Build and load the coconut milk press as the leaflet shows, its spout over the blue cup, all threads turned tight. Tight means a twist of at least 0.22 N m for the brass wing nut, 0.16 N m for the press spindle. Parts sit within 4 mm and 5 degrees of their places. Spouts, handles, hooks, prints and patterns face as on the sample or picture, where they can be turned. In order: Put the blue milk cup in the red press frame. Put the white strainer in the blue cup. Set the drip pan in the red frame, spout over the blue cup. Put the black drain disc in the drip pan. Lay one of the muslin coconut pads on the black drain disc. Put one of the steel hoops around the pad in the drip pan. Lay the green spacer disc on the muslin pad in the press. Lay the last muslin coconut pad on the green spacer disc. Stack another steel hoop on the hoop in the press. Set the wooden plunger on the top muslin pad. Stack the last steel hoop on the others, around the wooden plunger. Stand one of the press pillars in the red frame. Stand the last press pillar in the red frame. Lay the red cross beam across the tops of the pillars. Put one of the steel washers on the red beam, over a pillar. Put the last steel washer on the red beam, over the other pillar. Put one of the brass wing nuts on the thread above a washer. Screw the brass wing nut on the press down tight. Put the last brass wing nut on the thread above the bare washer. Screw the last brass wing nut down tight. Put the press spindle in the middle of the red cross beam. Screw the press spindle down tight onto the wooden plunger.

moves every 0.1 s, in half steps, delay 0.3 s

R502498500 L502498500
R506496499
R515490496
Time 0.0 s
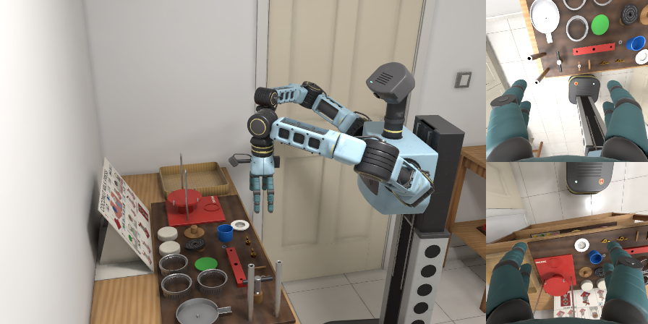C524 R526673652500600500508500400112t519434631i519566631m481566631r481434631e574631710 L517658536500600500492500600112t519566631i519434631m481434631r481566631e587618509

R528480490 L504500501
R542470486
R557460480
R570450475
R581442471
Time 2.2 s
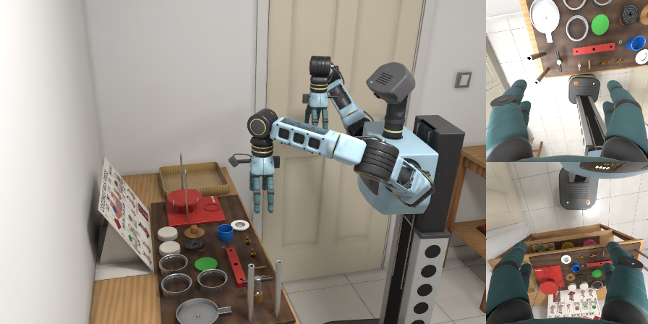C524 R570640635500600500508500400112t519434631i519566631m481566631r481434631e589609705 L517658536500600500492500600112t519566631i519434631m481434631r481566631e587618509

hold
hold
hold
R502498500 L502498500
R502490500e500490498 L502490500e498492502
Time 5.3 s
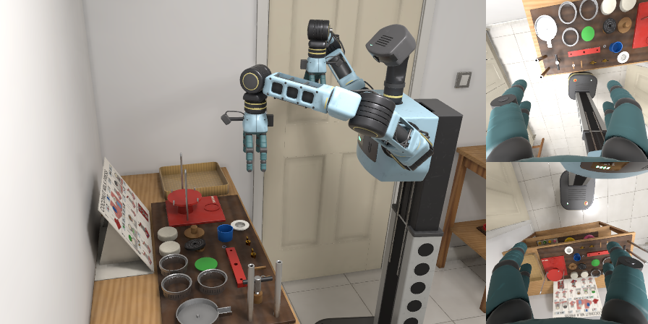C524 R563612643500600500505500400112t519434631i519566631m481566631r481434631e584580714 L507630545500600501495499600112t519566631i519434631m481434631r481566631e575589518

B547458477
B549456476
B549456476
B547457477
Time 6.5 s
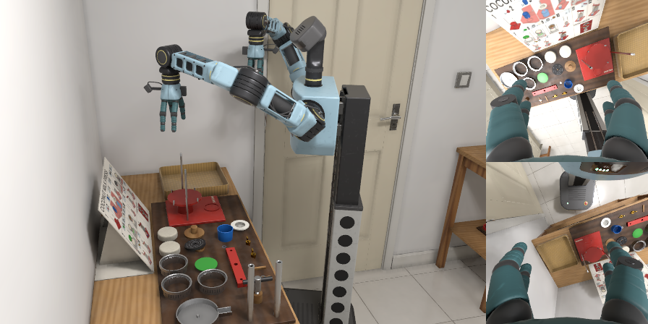C524 R516612706500600500487500401112t519434631i519566631m481566631r481434631e551580769 L443629620500600500513500599112t519566631i519434631m481434631r481566631e507589578

hold
hold
hold
hold
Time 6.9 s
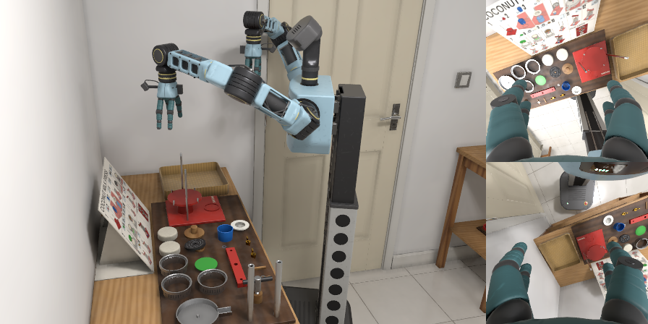C524 R516612706500600500486500401112t519434631i519566631m481566631r481434631e550580771 L443629621500600500513500599112t519566631i519434631m481434631r481566631e506589579

hold
hold
hold
hold
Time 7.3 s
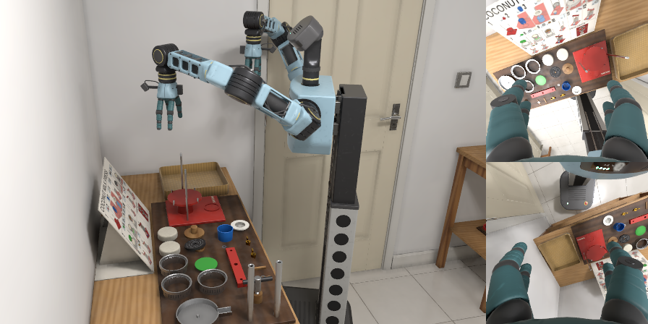C524 R515612707500600500486500401112t519434631i519566631m481566631r481434631e549580771 L442630621500600500514500599112t519566631i519434631m481434631r481566631e505589580

hold
hold
L510518499t500495500i500505500m500505500r500495500
L523538497t500488500i500512500m500512500r500488500
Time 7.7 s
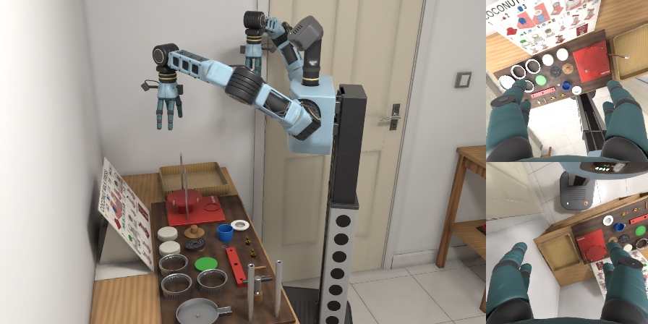C524 R515612706500600500486500401112t519434631i519566631m481566631r481434631e550580771 L442629621500600500513500599112t519566631i519434631m481434631r481566631e505589580

L537568495500498500500t500488500i500512500m500512500r500488500
L548590490t500489500i500511500m500511500r500489500
L556610490500496500500t500490500i500511500m500511500r500489500
L562620490t500493500i500510501m500510501r500490501
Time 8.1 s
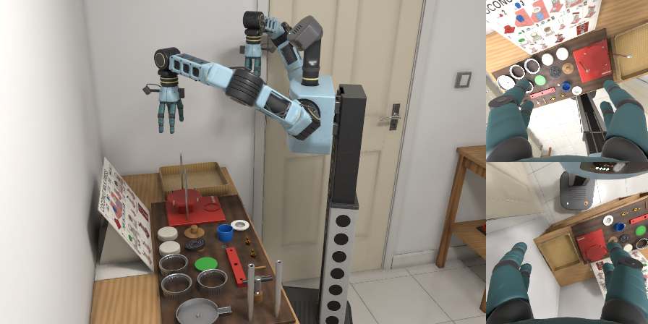C524 R515612707500600500486500401112t519434631i519566631m481566631r481434631e550580771 L445636621500600500513500599097t519556631i519443631m481443631r481557631e507591576

L564624493502496500500t500497500i500503500m500503500r500497500
L564624493t500496500i500505500m500505500r500495500e512556453
L564626491500496498500t500486500i500519499m500519499r500481499e510568455
L564624491t500496500i500504500m500504500r500495500
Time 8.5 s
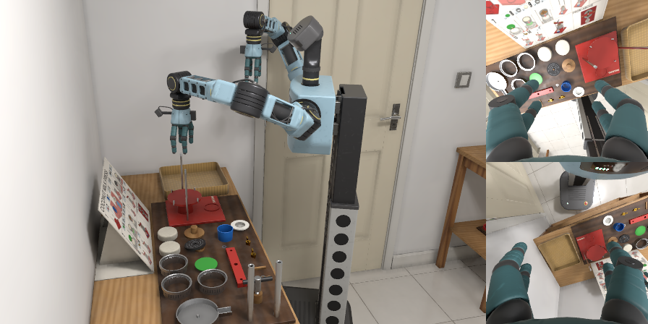C524 R515612706500600500486500401112t519434631i519566631m481566631r481434631e549580771 L455657619500600500511500599078t519547631i519453632m481453632r481547632e510598565

L564626491500496500500t500503499i500497499m500497499r500503499e511568465
L564624493e512566469
L566626493502496500500e511570475
L564624491t500502500r500503500e513564480
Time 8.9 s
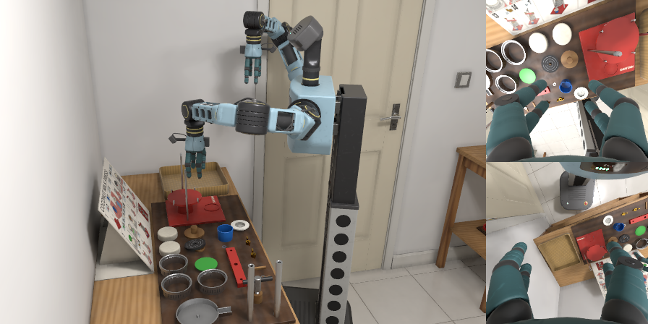C524 R515612706500600500486500401112t519434631i519566631m481566631r481434631e549580771 L466680617500600500509500600065t519541631i519460632m481460632r481539632e512610558

L564624491500496500500e508562487
L564624491e505556491
Re500498500 L562618492500496500500e507556493
L555606493
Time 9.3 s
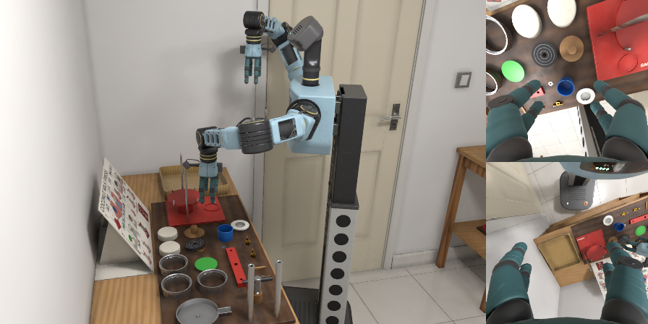C524 R515612706500600500486500401112t519434631i519566631m481566631r481434631e549580771 L477703615500600500507500600076t519546631i519454631m481454631r481546631e514622554

L543584494
L533560496
L518534498
L508512501502498502500e504512499
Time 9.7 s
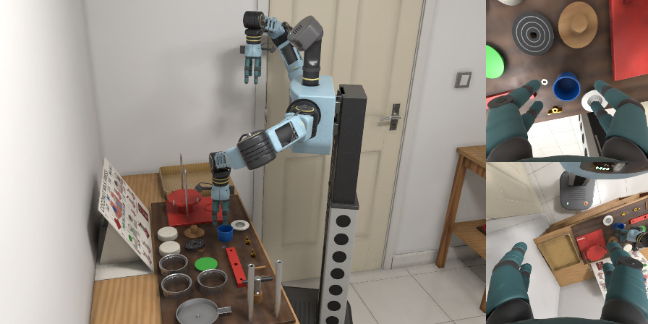C524 R515612706500600500486500401112t519434631i519566631m481566631r481434631e550580771 L487723614501600500505500600076t519547631i519454631m481454631r481546631e514631553

L504502501
hold
hold
hold
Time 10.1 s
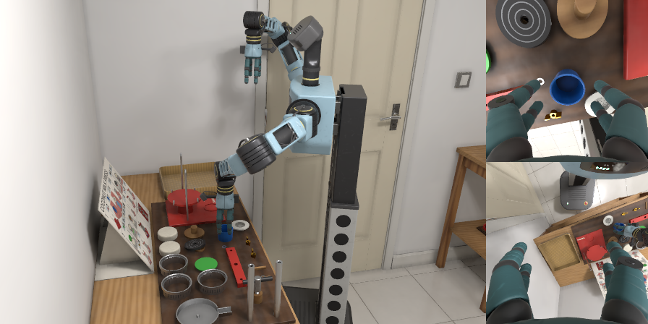C524 R515612707500600500486500401112t519434631i519566631m481566631r481434631e550580771 L489728613500600500504500600076t519547631i519454631m481454631r481546631e515633553

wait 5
L502498500
hold
hold
L502508500t500494500i500506500m500506500r500495500
L500520502
L500528502t500494500
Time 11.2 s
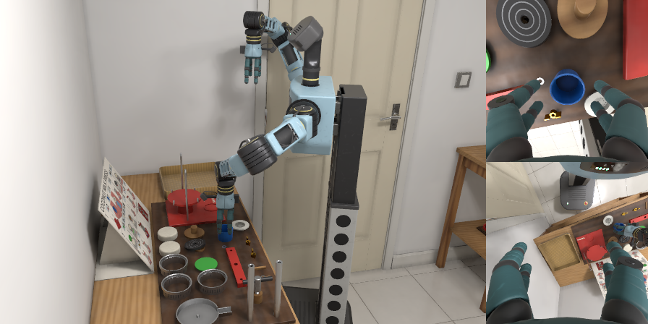C524 R515612706500600500486500401112t519434631i519566631m481566631r481434631e550580771 L489728613500600500504500600076t519546631i519454631m481454631r481546631e515633553

L500528502t500494500i500506500m500506500r500495500
L502522500t500494500i500505500m500505500r500495500
L502514500500500500500t500495500i500505500m500505500r500495500
L502508500t500495500i500505500m500505500r500495500
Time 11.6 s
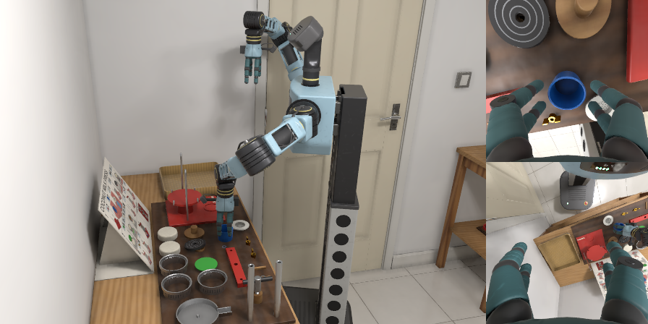C524 R515612706500600500486500401112t519434631i519566631m481566631r481434631e550580771 L489732613500600500504500600064t519540631i519460631m481460631r481541631e513635554

Lt500495500i500505500m500505500r500495500
Lt500495500i500505500m500505500r500495500
Lt500495500i500505500m500505500r500495500
Lt500495500i500505500m500505500r500495500
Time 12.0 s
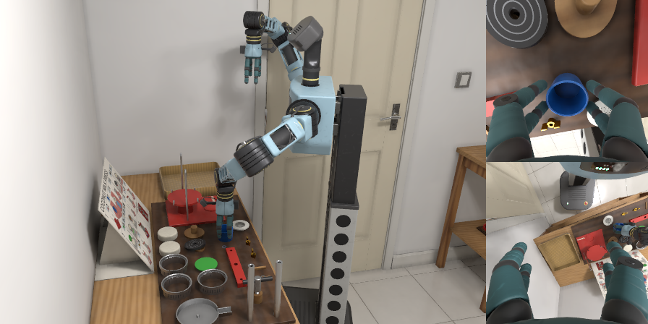C524 R515612706500600500486500401112t519434631i519566631m481566631r481434631e550580771 L489734613500600500504500600052t519533631i519465631m481465631r481536631e512636555

Lt500495500i500505500m500505500r500495500
Lt500501500i500499500m500500501r500495500
Lt500501500i500499500m500499500r500495500
Lt500497499i500505499m500505499r500496499
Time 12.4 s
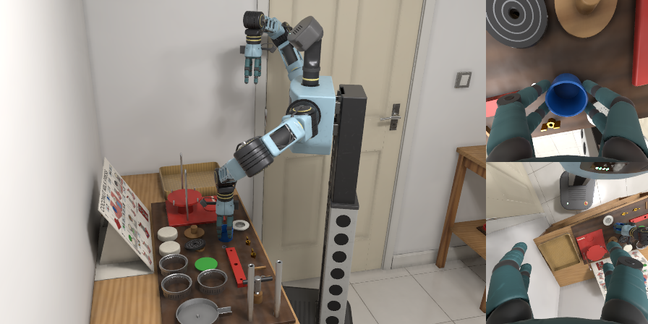C524 R515612706500600500486500401112t519434631i519566631m481566631r481434631e550580771 L489734613500600500504500600044t519529631i519469631m481469631r481531631e512636555

Lt500491499i500513498m500512498r500489498
Lt500488497i500519496m500519495r500483495
Lr500483495
Lt500489497m500517496
hold
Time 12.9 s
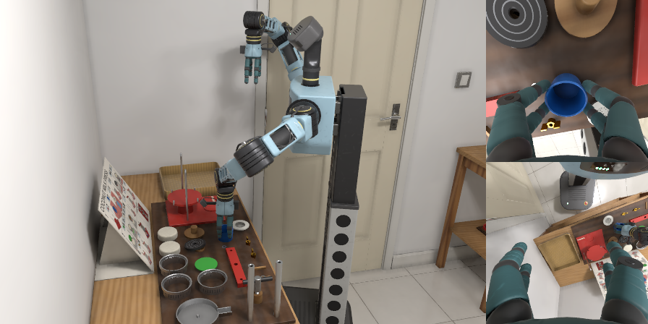C524 R515612706500600500486500401112t519434631i519566631m481566631r481434631e550580771 L489734613500600500504500600042t519528631i519470631m481470631r481529631e512636555

hold
L501480504
L499462510
L494448527500496500500
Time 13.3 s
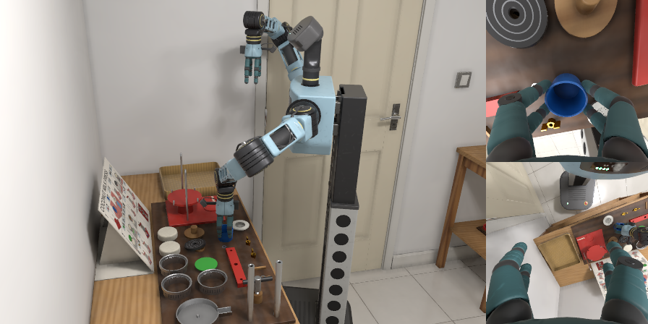C524 R515612706500600500486500401112t519434631i519566631m481566631r481434631e550580771 L489734613500600500504500600041t519527630i519470631m481471631r481528631e512636555

L488448545500494500500
L480460574500490500500
L471478597500486500500
L466494616500484500500e416510593
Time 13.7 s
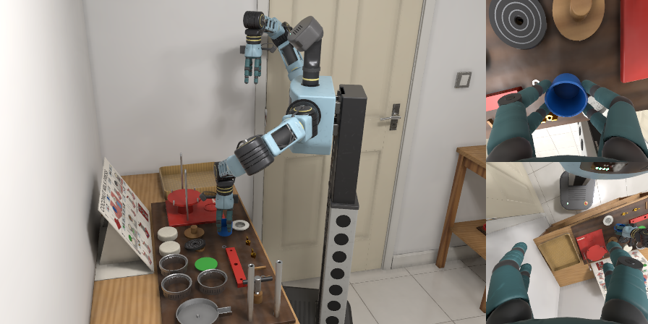C524 R515612706500600500486500401112t519434631i519566631m481566631r481434631e550580771 L488727617500600500502500600041t519527630i519470631m481471631r481528631e512634555

L462502626500482500500e419514608
L462506630500482500500
L464508628500482500500
L467508621502482502500
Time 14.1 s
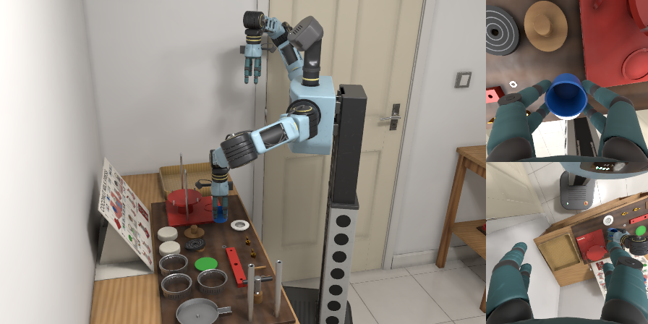C524 R515612707500600500486500401112t519434631i519566631m481566631r481434631e550580771 L482724637500600499493501600041t519527630i519470631m481471631r481528631e498635571

L471508607502484502500
L476508584502488502500
L482506558502492502500
L490504531
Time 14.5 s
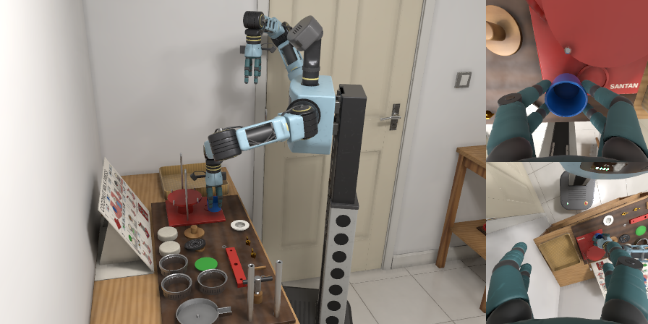C524 R515612707500600500486500401112t519434631i519566631m481566631r481434631e550580771 L475726661501600499481501598041t519527630i519470631m481471631r481528631e490640591

hold
hold
hold
hold
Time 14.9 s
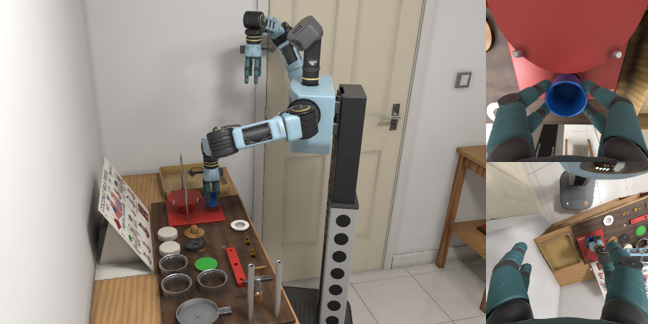C524 R515612707500600500486500401112t519434631i519566631m481566631r481434631e550580771 L473727667500600499478501598041t519527630i519470631m481471631r481528631e488642598

hold
hold
hold
hold
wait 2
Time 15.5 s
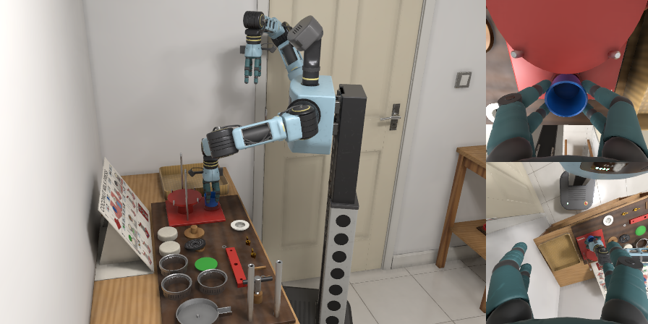C524 R515612707500600500486500401112t519434631i519566631m481566631r481434631e550580771 L473727667500600500478500598041t519527630i519470631m481471631r481528631e488642598

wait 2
L502502498
L503504496
L503508496
L502508498
L502510498
L500508498
L500508498
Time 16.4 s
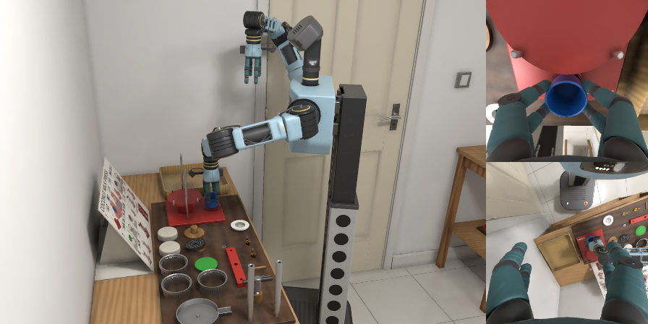C524 R515612707500600500486500401112t519434631i519566631m481566631r481434631e550580771 L473728666500600500478500598041t519527630i519470631m481471631r481528631e489642598

L502508500
L502510500
L502510498
hold
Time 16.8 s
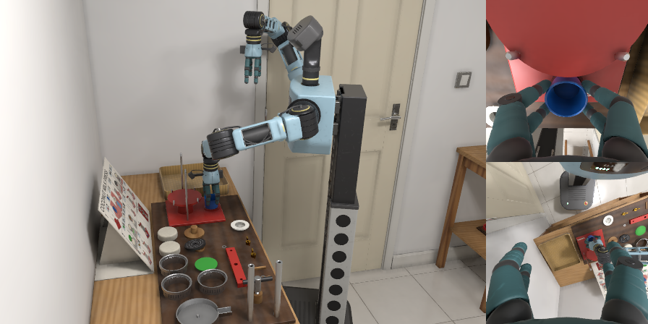C524 R515612707500600500486500401112t519434631i519566631m481566631r481434631e550580771 L473730666500600500478500598041t519527630i519470631m481471631r481528631e489643599

L502502498
hold
hold
Lt500495499i500509498m500509498r500492498
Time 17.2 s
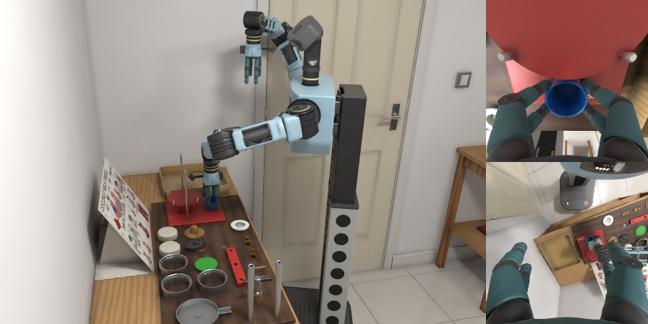C524 R515612707500600500486500401112t519434631i519566631m481566631r481434631e550580771 L473731666500600500478500598041t519527630i519470631m481471631r481528631e489644599

Lt500501500i500501500m500500501r500501500
Lt500502500i500498500m500498500r500502500
Lt500504500i500496500m500496500r500504500
Lt500510500i500489500m500490499r500511500
Lt500524500i500476499m500477499r500524499
Lt500521500i500481500m500481500r500521500
L502500498t500513500r500514500
Li500496500
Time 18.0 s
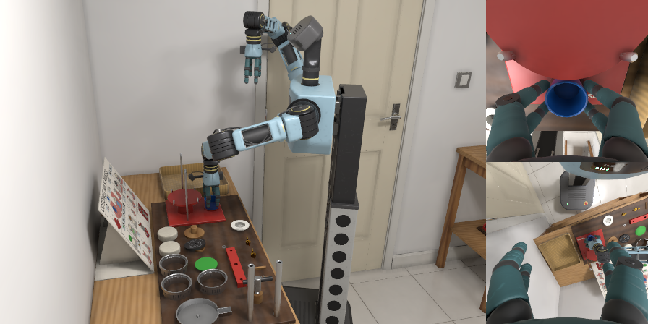C524 R515612707500600500486500401112t519434631i519566631m481566631r481434631e550580771 L473732666500600500478500598063t519539631i519460631m481461631r481539631e489644599

hold
hold
hold
L502488500
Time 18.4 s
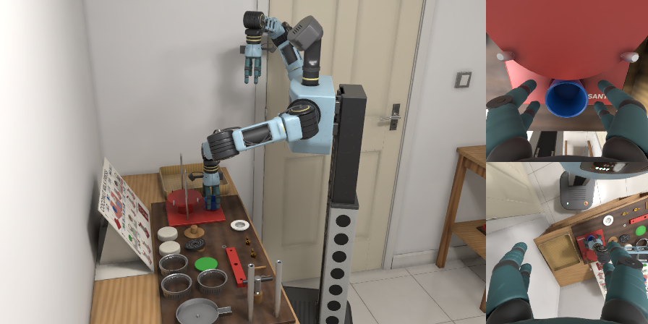C524 R515612707500600500486500401112t519434631i519566631m481566631r481434631e550580771 L473732666500600500478500598088t519552631i519448631m481448631r481552631e489644599

L502468500
L505442497
L509420491
L519420478
L533440462e506464454
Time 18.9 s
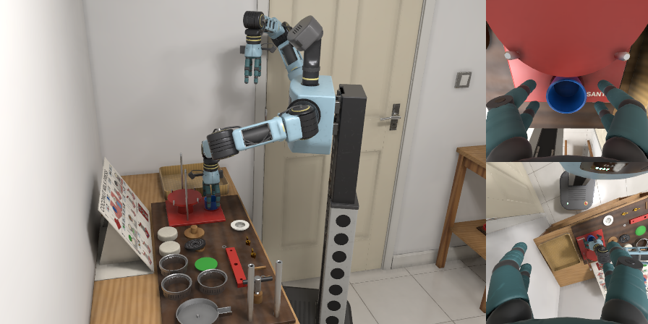C524 R515612707500600500486500401112t519434631i519566631m481566631r481434631e550580771 L473727666500600500478500598088t519552631i519448631m481448631r481552631e488642598

L550472442500500498500e515476437
L569504423e524490425
L581530408e534504418
L588546401e542512417
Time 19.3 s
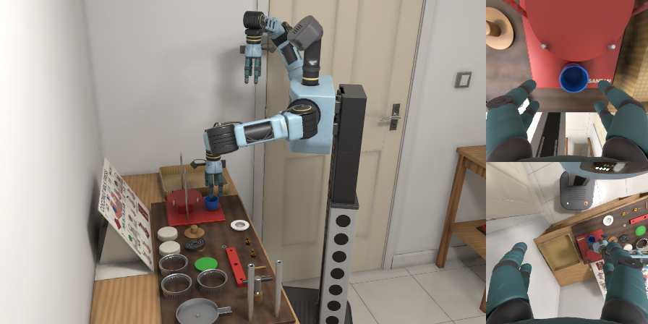C524 R515612707500600500486500401112t519434631i519566631m481566631r481434631e550579771 L478716660499600500478500598088t519552631i519448631m481448631r481552631e489635589

L588558403
L583566412
L568562429
L550550446
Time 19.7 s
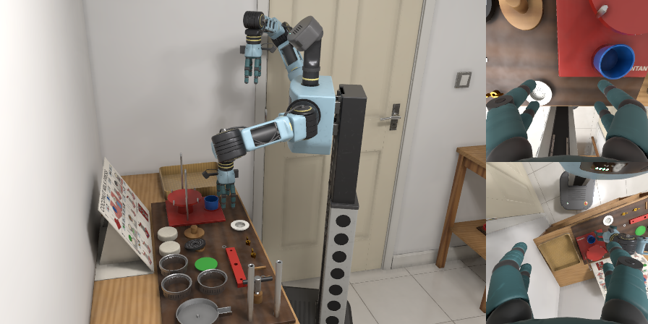C524 R515612707500600500486500401112t519434631i519566631m481566631r481434631e550580771 L492723643500600501478499598088t519552631i519448631m481448631r481552631e496636574

L533532466
hold
hold
L502500500
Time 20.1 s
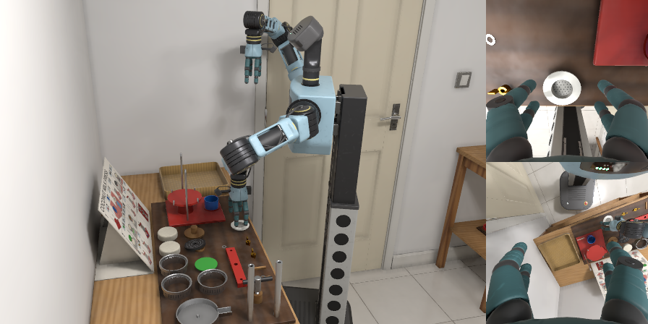C524 R515612706500600500486500401112t519434631i519566631m481566631r481434631e550580771 L502732632500600500478500598088t519552631i519448631m481448631r481552631e503640566

hold
L502500500500498500500
hold
hold
hold
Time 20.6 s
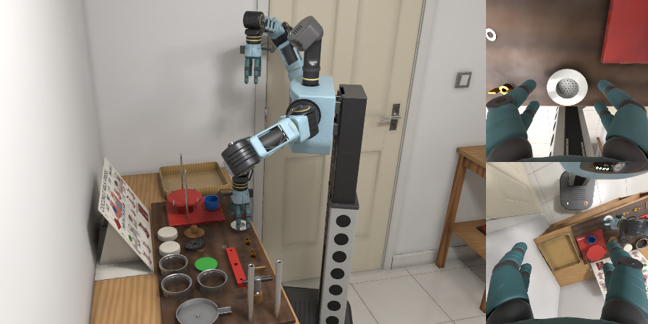C524 R515612707500600500486500401112t519434631i519566631m481566631r481434631e550580771 L503733632500600500478500598088t519552631i519448631m481448631r481552631e503640565

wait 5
L500508502t500494500i500505500m500505500r500495500
L500518502
L502524502i500505500r500495500
L502526500t500494500i500505500m500505500r500495500
L502522500t500494500i500505500m500505500r500495500
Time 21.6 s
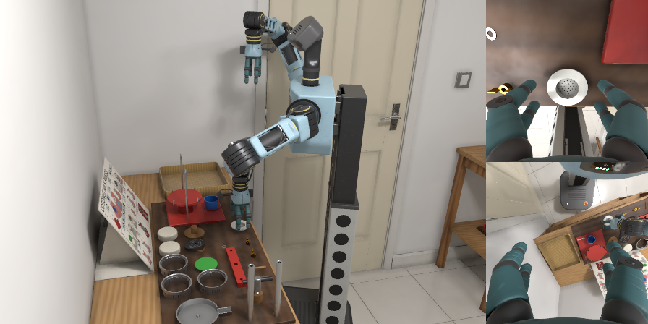C524 R515612707500600500486500401112t519434631i519566631m481566631r481434631e550580771 L503734632500600500478500597084t519549631i519449631m481449631r481551631e503641566

L502516500i500505500m500505500r500495500
Lt500495500i500505500m500505500r500495500
Lt500495500i500505500m500505500r500495500
Lt500495500i500505500m500505500r500495500
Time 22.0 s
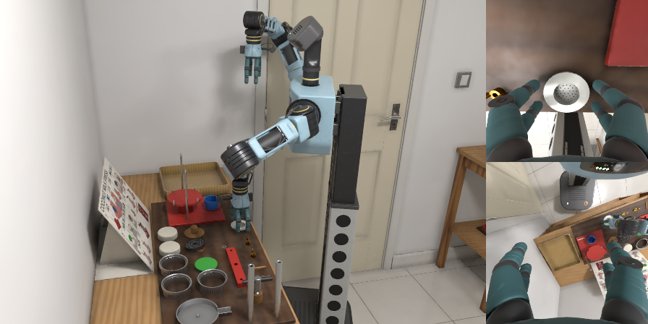C524 R515612707500600500486500401112t519434631i519566631m481566631r481434631e550580771 L503738632501600500477500597071t519542631i519455631m481455631r481545631e502643567

Lt500495500i500505500m500505500r500495500
Lt500495500i500505500m500505500r500495500
Lt500495500i500505500m500505500r500495500
Lt500499500i500505500m500505500r500495500
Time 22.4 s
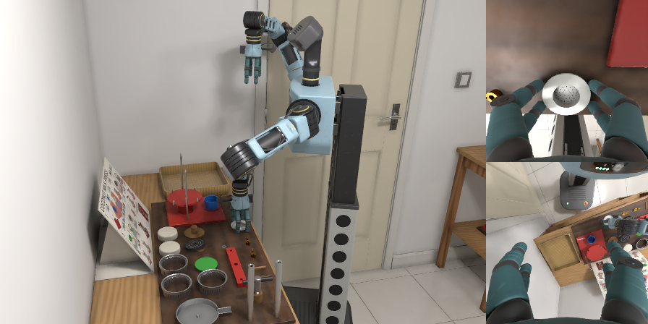C524 R515612707500600500486500401112t519434631i519566631m481566631r481434631e550580771 L503739632500600500477500597061t519537631i519460631m481460631r481540631e502644567

Li500500499m500500499r500495500
Lt500501500i500499500m500499500r500495500
Lt500496500i500505500m500505500
Lt500492499i500513499m500513499r500489498
